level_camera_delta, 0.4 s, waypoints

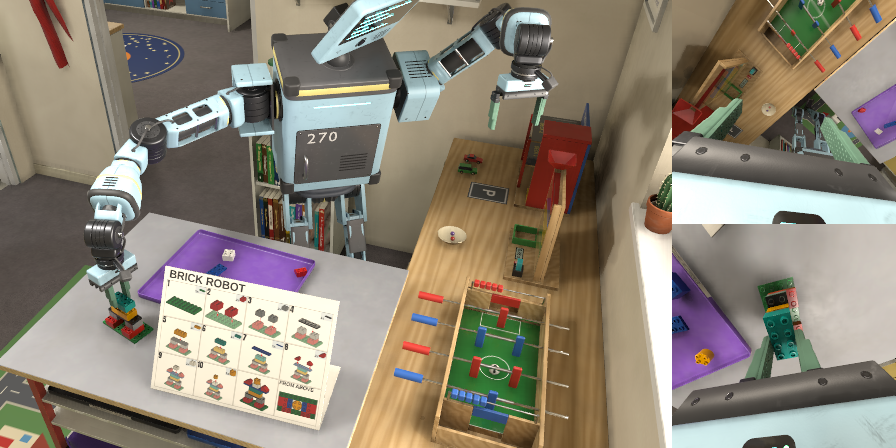R -530 1075 1136, 0 100 1, -57 0 -82, 30. L 463 663 1365, 0 100 0, -97 0 -24, 110. Base. Camera 1175, 1 59 81, 100 -3 0

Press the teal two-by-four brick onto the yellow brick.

R498508502500500500470 L501500500500500500500 B500500500
